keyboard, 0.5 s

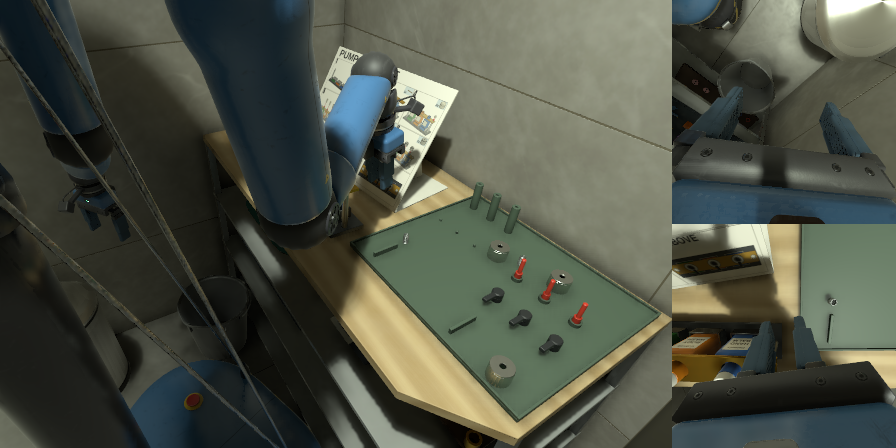R 103 440 729, 15 98 13, 64 1 -77, 25. L -579 683 842, 0 100 0, -92 0 40, 94. Base. Camera 1290, 2 61 79, 100 -2 0

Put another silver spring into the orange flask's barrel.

R> d54 f63 s56
